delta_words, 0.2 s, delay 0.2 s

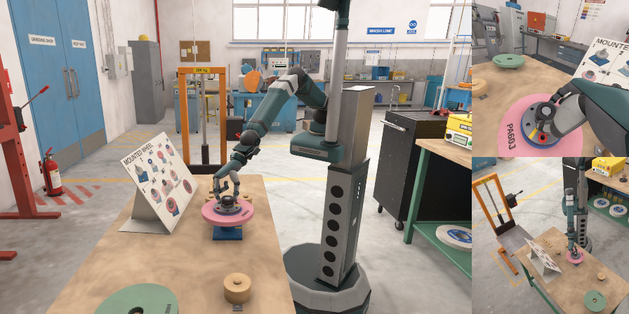R -30 449 919, 12 87 -49, -97 0 -25, 21, tips 17 23 124, 17 73 125, 7 45 63. Base. Camera 572, 0 31 95, 100 0 0

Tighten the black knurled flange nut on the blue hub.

R up 1 away 1 tipnear 7 cw 5 tipright 1 close 15t506532489i502469489m500500500 B500500500
